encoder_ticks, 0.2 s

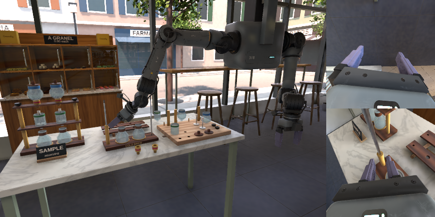R joints -27 100 -43 77 -35 -27 17, 116 -886 854, -22 -74 -64, -96 28 0, 32. L joints 9 -7 -40 89 0 -101 40, 389 -50 772, 0 0 -100, 0 100 0, 94. Torso joints 428. Base. Camera 1110 -818 1181, -95 20 -25, 21 98 -2
1746,3187,1559,2929,1645,1735,2245,32,2146,1965,1596,3066,2047,901,2508,94,428,0,0,2048

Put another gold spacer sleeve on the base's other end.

1720,3181,1584,2922,1647,1734,2243,32,2146,1965,1596,3059,2047,909,2508,94,442,0,0,2048
